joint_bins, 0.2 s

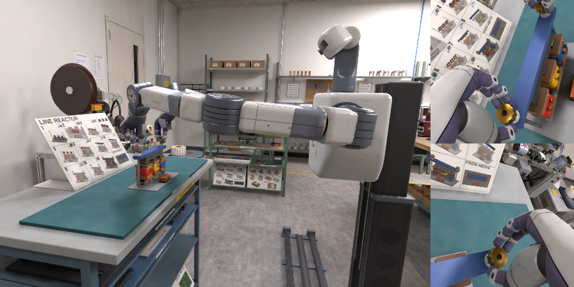R joints 88 7 -68 49 37 -97 74, 747 -119 1030, 0 -1 -100, 75 -66 0, 28, tips 16 26 124, 24 69 125, 6 69 125, -9 41 56, -22 42 51. L joints 95 18 -85 46 100 -63 -19, 750 94 1029, 0 0 -100, -70 71 0, 28, tips 15 -26 124, 25 -68 125, 7 -69 126, -10 -41 57, -22 -41 51. Torso joints 649. Base. Camera 276 977 1223, 20 -96 -18, -98 -21 2

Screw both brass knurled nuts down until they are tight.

122 147 135 153 142 152 81 103 128 124 128 127 130 128 128 129 128 128 127 133 127 128 130 140 133 103 155 95 139 222 107 128 131 128 127 125 128 127 125 128 128 129 131 129 130 132 128 128 128 128
